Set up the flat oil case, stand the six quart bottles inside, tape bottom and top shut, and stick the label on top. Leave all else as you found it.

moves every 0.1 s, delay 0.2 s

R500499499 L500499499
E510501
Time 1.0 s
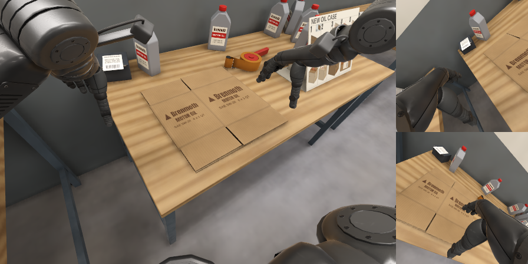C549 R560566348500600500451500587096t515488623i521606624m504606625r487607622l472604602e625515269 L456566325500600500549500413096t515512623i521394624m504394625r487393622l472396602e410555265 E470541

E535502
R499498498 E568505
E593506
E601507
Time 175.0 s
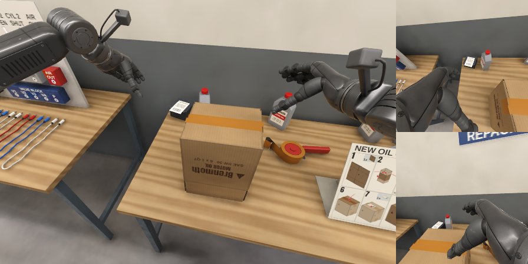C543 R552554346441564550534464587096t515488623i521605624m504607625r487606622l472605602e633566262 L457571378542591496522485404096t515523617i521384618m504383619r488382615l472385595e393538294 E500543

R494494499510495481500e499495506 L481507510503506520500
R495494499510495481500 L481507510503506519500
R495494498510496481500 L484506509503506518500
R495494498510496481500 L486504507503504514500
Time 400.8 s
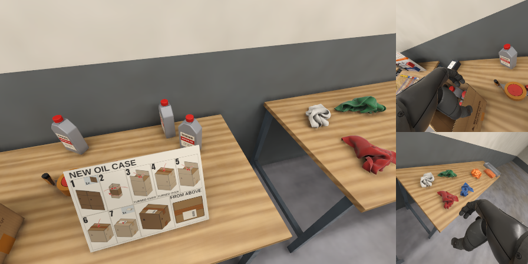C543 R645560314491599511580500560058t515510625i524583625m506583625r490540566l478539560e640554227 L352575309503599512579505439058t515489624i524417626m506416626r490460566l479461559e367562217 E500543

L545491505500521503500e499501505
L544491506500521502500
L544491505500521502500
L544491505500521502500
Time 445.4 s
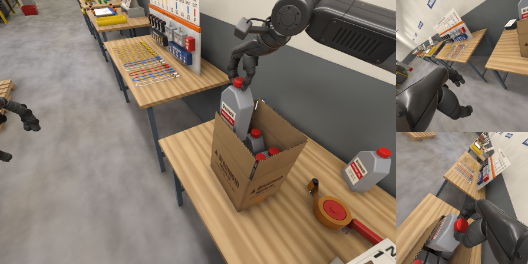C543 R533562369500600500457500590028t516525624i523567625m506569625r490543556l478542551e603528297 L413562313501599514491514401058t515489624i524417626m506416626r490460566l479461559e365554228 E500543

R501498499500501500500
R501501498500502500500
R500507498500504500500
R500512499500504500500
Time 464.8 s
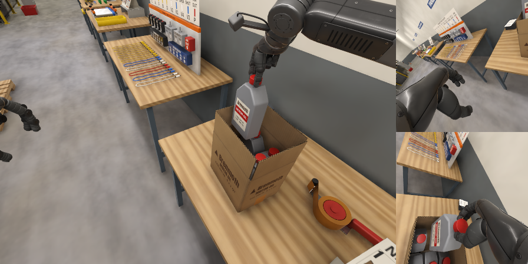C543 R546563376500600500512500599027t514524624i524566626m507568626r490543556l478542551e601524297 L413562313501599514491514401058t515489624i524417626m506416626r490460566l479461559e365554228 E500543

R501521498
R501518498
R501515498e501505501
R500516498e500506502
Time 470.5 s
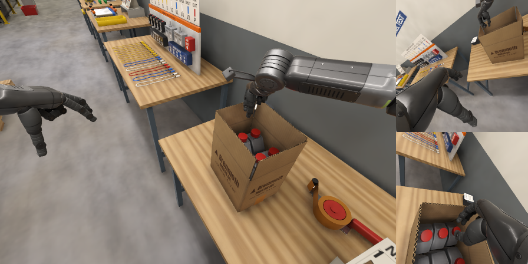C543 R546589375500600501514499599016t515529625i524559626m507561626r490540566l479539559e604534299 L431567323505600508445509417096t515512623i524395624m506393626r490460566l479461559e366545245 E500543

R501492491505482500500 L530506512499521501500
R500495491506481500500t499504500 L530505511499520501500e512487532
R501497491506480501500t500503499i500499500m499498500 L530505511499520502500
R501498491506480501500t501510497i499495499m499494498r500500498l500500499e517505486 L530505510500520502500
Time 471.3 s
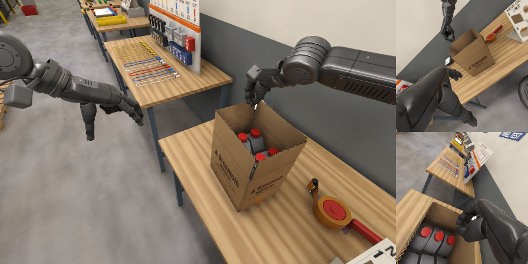C543 R546579371496599514472486595000t516541623i523554625m506553624r490540565l479539559e615535290 L453573333504600502409504458096t515512623i524394624m506393626r490460566l479461559e375537270 E500543

R501498491505480503500 L530506508500520502500
R501498492505480503500 L528505507500519501500
R501497492505480504500 L523504505500516501500
R501497492504480504500 L516502503500511501500
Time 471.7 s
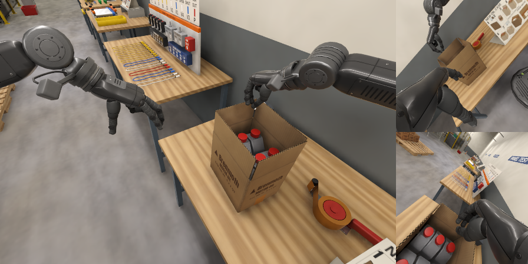C543 R545579368489598518449479583003t515538625i524556625m506556625r490540566l478539560e620539285 L465575336501600500401501484096t515512623i524394624m506393626r490460566l479461559e383536283 E500543

R500497492504480504500 L508501501
R499497492504480504500 L502500499500502500500
R499498492504480505500
R500497493503480505500
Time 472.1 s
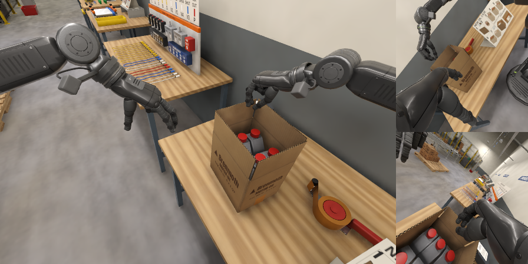C543 R545578365479596519430471566004t515538625i524556626m506556625r490540566l478539560e623544282 L471577338500600500400500500096t515512623i524394624m506393626r490460566l479461559e389537291 E500543

R501498493503481505500e498512504
R500497494503482505500 Le501497500
R500498495502486504500
R499498496502490503500
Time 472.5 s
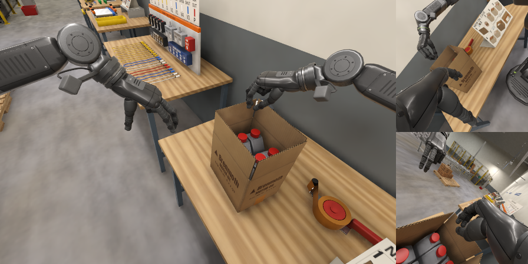C543 R545577363468593517418464545004t515538625i524556626m506556625r490540566l478539560e623550282 L471577338500600500400500500096t515512623i524394624m506393626r490460566l479461559e390537291 E500543

R499498497501494502500
hold
hold
hold
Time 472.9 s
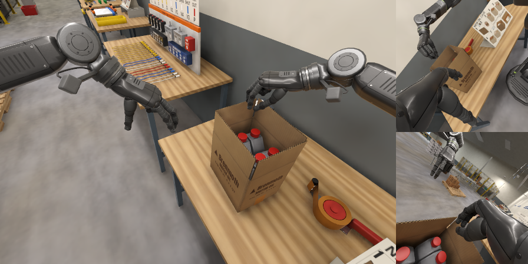C543 R544577362462591514414459531004t515538625i524556626m506556625r490540566l479539560e622552283 L471577338500600500400500500096t515512623i524394624m506393626r490460566l479461559e390536291 E500543

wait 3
R499499499 L499498497
hold
hold
R499499498 L500499499
hold
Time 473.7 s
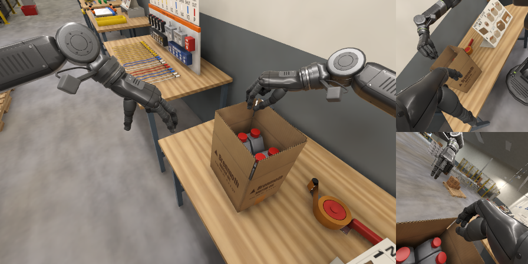C543 R544577362462591514414459531004t515538625i524556626m506556625r490540566l478539560e622552284 L471576338500600500400500500096t515512623i524394624m506393626r490460566l479461559e389536290 E500543

hold
B501502497
B502507490
B504513480
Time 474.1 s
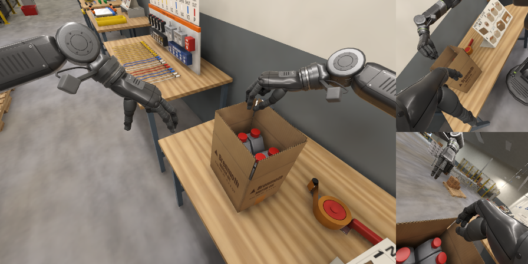C543 R544577362462591514414459531004t515538625i524556626m506556625r490540566l479539560e622552284 L471576338500600500400500500096t515512623i524394624m506393626r490460566l479461559e390536290 E500543

B507518471
B509523462
B511528454
B512533446
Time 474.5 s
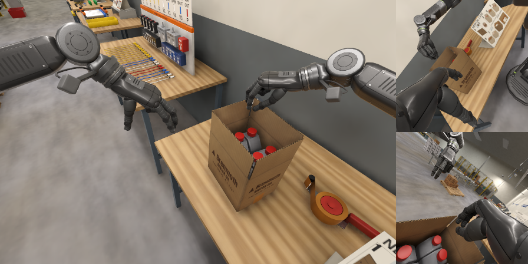C543 R544577362461591514414459531004t515538625i524556626m506556625r490540566l478539560e621552284 L471576338500600500400500500096t515512623i524394624m506393626r490460566l479461559e389536291 E500543

B515537439
B516541432
B518544428
B519547423
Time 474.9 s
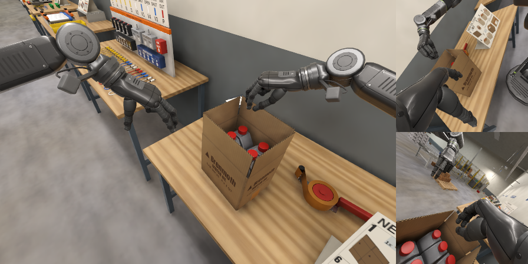C543 R544577362461591514414459531004t515538625i524556626m506556625r490540566l478539560e622552284 L471576338500600500400500500096t515512623i524394624m506393626r490460566l479461559e389536291 E500543

B520549420
B521550417
B522551416
B521551416
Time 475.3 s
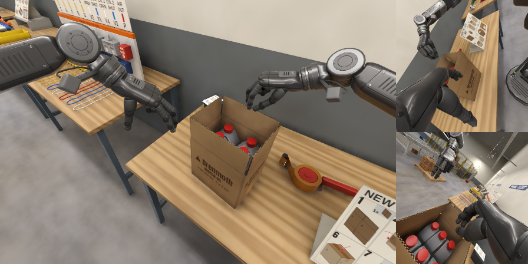C543 R544577362461591514414459531004t515538625i524556626m506556625r490540566l478539560e622552284 L471576338500600500400500500096t515512623i524394624m506393626r490460566l479461559e390536291 E500543

B521552415
B521550417
B520548420
B519547423
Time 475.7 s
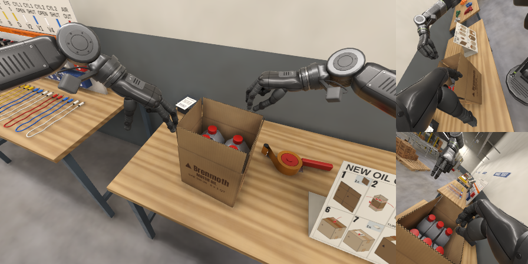C543 R544577362462591514414459531004t515538625i524556626m506556625r490540566l478539560e622552284 L471576338500600500400500500096t515512623i524394624m506393626r490460566l479461559e390536291 E500543

B518544429
B517541433
B515537438
B513532446
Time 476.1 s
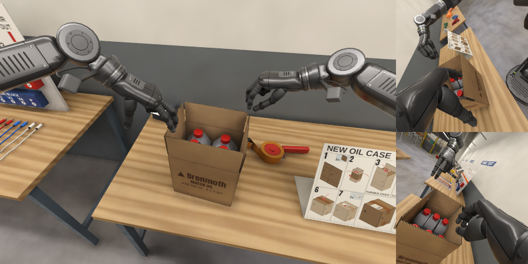C543 R544577362462591514414459531004t515538625i524556626m506556625r490540566l478539560e623552284 L472576338500600500400500500096t515512623i524394624m506393626r490460566l479461559e390536291 E500543

B510528455
B508524462
B506518471
B505512480
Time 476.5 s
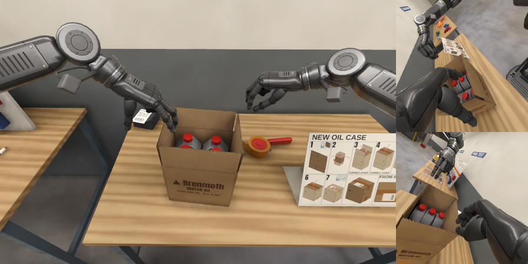C543 R544577361462591514414459531004t515538625i524556626m506556625r490540566l478539560e623552283 L472576338500600500400500500096t515512623i524394624m506393626r490460566l479461559e390536290 E500543

B503506489
hold
hold
hold
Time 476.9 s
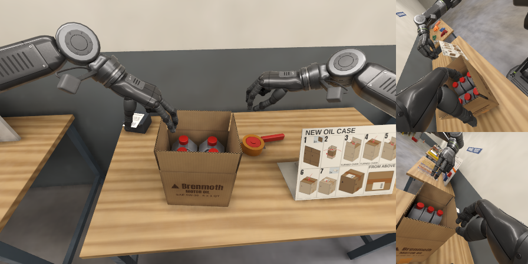C543 R545577361462591514414459531004t515538625i524556626m506556625r490540566l478539560e623552283 L472576338500600500400500500096t515512623i524394624m506393626r490460566l479461559e390536290 E500543

hold
hold
hold
hold
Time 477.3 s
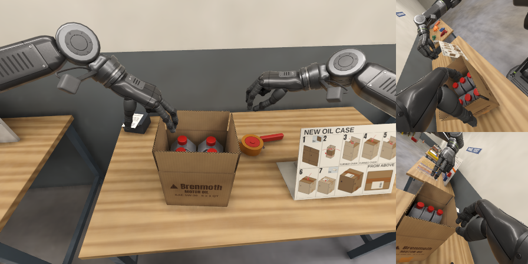C543 R544577361461591514414459531004t515538625i524556626m506556625r490540566l478539560e622552284 L471576338500600500400500500096t515512623i524394624m506393626r490460566l479461559e389536290 E500543

hold
hold
R503507499500501500500 L502506501
R506517499 L504515503500501500500
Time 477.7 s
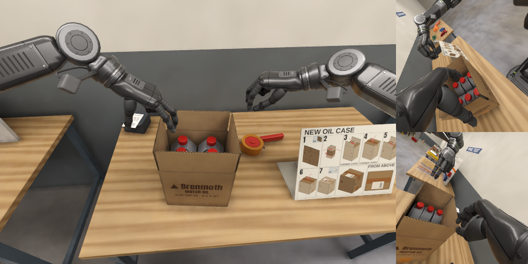C543 R544577361462591514414459531004t515538625i524556626m506556625r490540566l478539560e622552284 L471576338500600500400500500096t515512623i524394624m506393626r490460566l479461559e390536290 E500543

R509532500500502500500 L506527506500502500500
R510542501500503500500 L508534508501503500500
R506547500 L506534506
R499543499e499515498 L504528503e505510505
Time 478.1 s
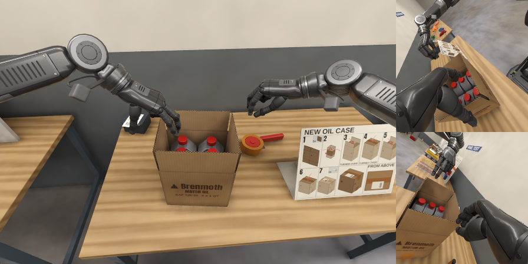C543 R547585362462591514415459532004t515538625i524556626m506556625r490540566l478539560e623555283 L473583340500600500400500502096t515512623i524394624m506393626r490460566l479461559e391538292 E500543

R488531499501501500500 L501522500
R479519499 L500519499500500500500
R469507500 L500518498
R462500500 L502517499
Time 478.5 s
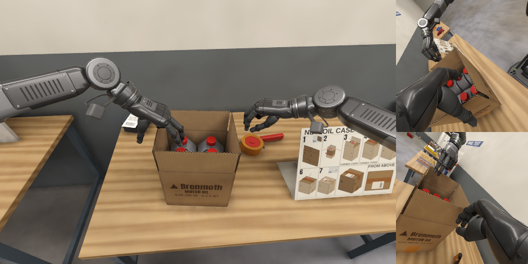C543 R545600362462591515415459534004t515538625i524556626m506556625r490540566l478539560e623561281 L475594341500600500400500503096t515512623i524394624m506393626r490460566l479461559e392543294 E500543

R459501500 L507512499
R461506500m500501500e484498518 L513505499
R466516500 L521499498
R471524499 L527497497e517496513
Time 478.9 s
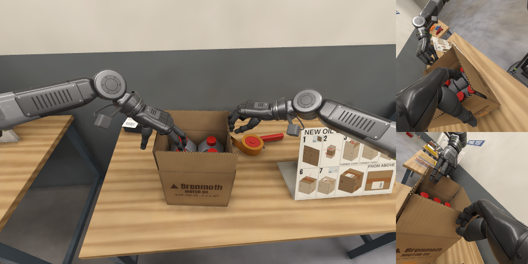C543 R532602363462591516415459534002t515538625i523554625m506555625r490540566l479539560e618562287 L477600341500600500400500503096t515512623i524394624m506393626r490460566l479461559e393546295 E500543

R479530499i501506502 L532500498e522495516
R487531499i501507502 L534506499e523499516
R494523499i501506502 L534514498e524504516
R497515499i500502501 L532521498t499497501e524508515
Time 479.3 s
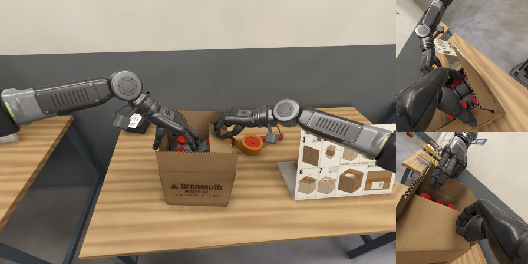C543 R522610363462591515416459534003t515538625i523554625m506557625r490540566l479539560e613564292 L487600341500600500400500503096t515514622i524394624m506393626r490460566l479461559e399545300 E500543

R499508500t500499500i500498500 L526526498t500495502
R499504500 L520530498t500492503
R500495499t500498500i500498499 L513529498t500491503
R500484499 L507525499t501491503
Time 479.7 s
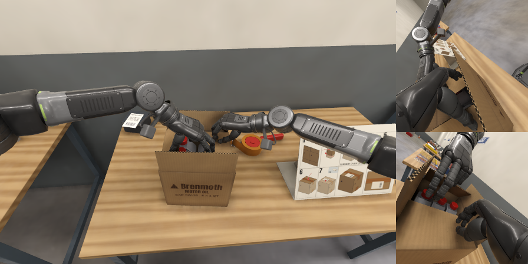C543 R521615363462591516416459534003t515539624i524557626m506557625r490540566l478539560e611567293 L498608341499600500400499503096t515517621i524394624m506393626r490460566l479461559e408547306 E500543

R501467499t499497501 L503516499
R502452499 L501509498t501492502
R503442501500500499500t500501500e504468502 Lt500492502
R503444505499500498500t500501500e499468505
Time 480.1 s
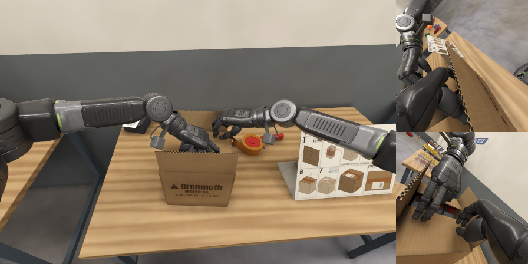C543 R521607363462591516415459534005t515536625i524556625m506557625r490540566l479539560e612565293 L502615340500600500400500503096t515514622i524394624m506394626r490460566l479461559e411551307 E500543

R502454518498500496500e487473514 Lt500493502
R501470532497500494500e475481521 Lm501499499
R500487545496500491500e461486530
R499499549496500490500 Le500499500
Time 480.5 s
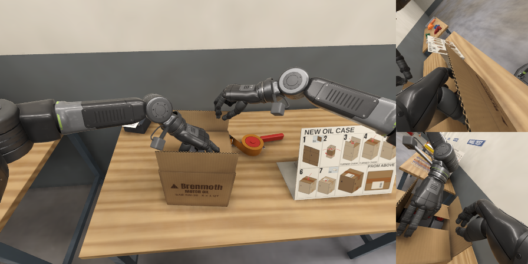C543 R522588368465593514414463535004t515537625i524556625m506557625r490540566l479539560e612553295 L502615341500600501400500503096t515511623i524394624m506394626r490460566l479461559e411552307 E500543

R499515538497500491500 Lt501496501
R499522522499500494500 Lt500497501
R501530502 Lm500499501
R502530488 Lt500498500
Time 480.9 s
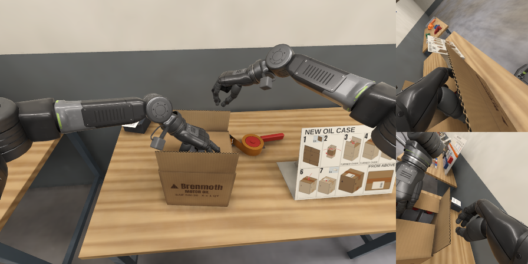C543 R523589383476597509410474536004t515537625i524556625m506557625r490540566l478539560e597549305 L502615340500600500400500503096t516509624i524394624m507394624r490460566l479461559e412551307 E500543

R502523475 Lt500499500m500499501
R501516469
R500509475 Lt500499500
R499506485499500500500t503498500
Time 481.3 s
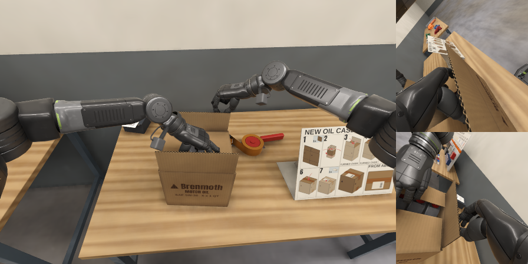C543 R523599379478597510410476536003t513538624i524556625m506557625r490540566l479539560e598554304 L502615340500600500400500503096t515510623i524394624m506394625r490460566l479461559e411551307 E500543

Rt503498500 Lt500500499m500498500
Rt503498500 Lt500499500
R499502496 Lt500498500
Lt500497501
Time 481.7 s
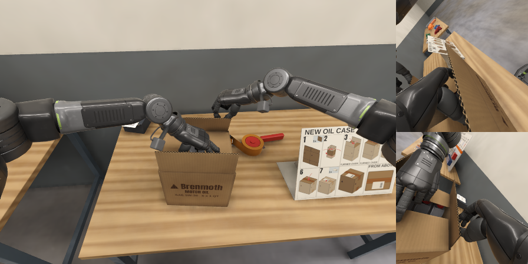C543 R523600375477597510410475537003t514538624i523556625m506557625r490540566l479539560e602555301 L502616340500600500400500503096t516511623i524394624m506394625r490460566l479461559e411551307 E500543

R500503495t503498501
R500510487e506501495
R500519477t503497501e512503491
R499526474t503497501i500500501 Lt500498500
R499530478t504496501 Lt500499500
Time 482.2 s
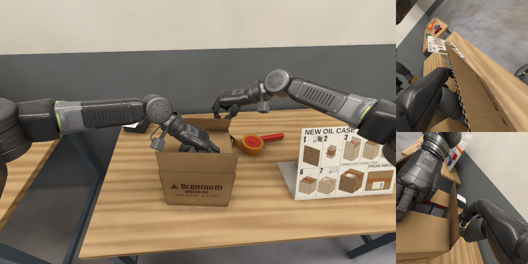C543 R523601374477597510410475537003t514538624i524556625m506557625r490540566l478539560e603555301 L502616340500600500400500503096t515510623i524394624m506394625r490460566l479461559e411551307 E500543

R499527486 L499498498t500501500
R499525491t505494502i500500499 L499493499t500503500
R499519494t504493502 L499480499t500503500
R499512496 L499466499t500502500m501500500
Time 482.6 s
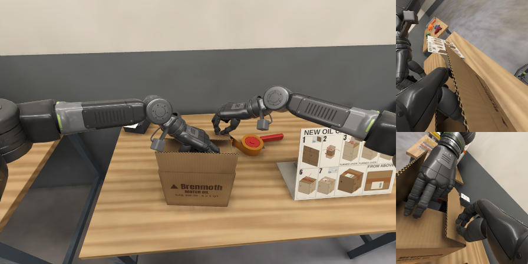C543 R523610367477597510410475537001t514540623i524556626m506557625r490540566l479539560e607558298 L502616340500600500400500503096t515509623i524394624m506393625r490460566l479461559e411552307 E500543

R500507496t503493502 L499452499t500501500m500501500
R500503497t503492502 L499446498e498473497
R500499498 L499447494e498472496
R500493499t503491503 L498453488
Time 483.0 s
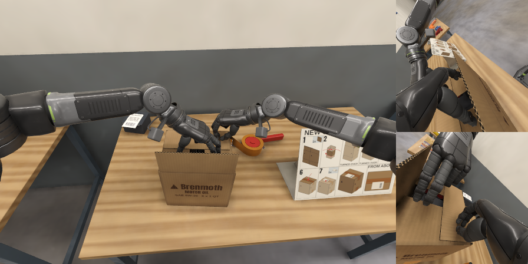C543 R523614366477597509410475537002t515540623i524556625m506557625r490540566l479539560e607560297 L502605340500600500400500503096t515512623i524394624m507393625r490460566l479461559e410547306 E500543

R500478502e500487501 L496467475
R500463505t501493502e499480502 L494483463
R499453506t500495501e498476503 L494500460
R499449504t499497500e497476504 L494513467
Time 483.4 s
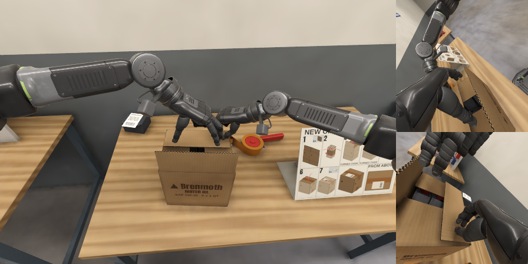C543 R523611366477597509410476536006t518536625i524557625m506557625r490540566l479539560e607558298 L501587336500600500400500503096t515512623i524394624m506393625r490460566l479461559e408537304 E500543

R500450502t499500500e499478502 L496525481
R502453500t498505499e500481500 L498530496
R509463500t498506499e503485497 L500527511
R518474499e508489493 L500523522
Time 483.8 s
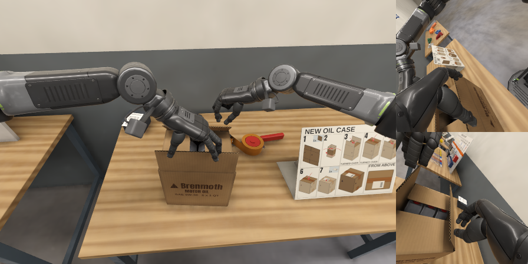C543 R523592368478597509410476536010t517531626i524557625m506557625r490540566l479539560e607548299 L499590324500600500400500503096t515512623i524394624m506393625r490460566l479461559e403536301 E500543

R523483499 L500516530
R523487497t500501499 L500512533
R516493498 L499517533
R509498500 L498526532
